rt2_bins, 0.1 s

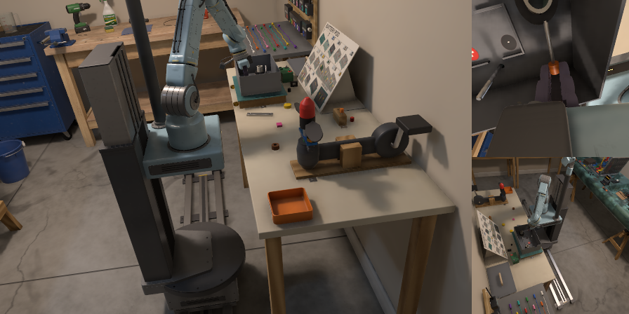R 330 341 932, 18 -20 -96, 1 -98 21, 12. Base. Camera 214 -1300 1539, 1 85 -52, 99 -8 -11

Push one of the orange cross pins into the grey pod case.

0 128 128 122 128 128 128 255 128 128 128
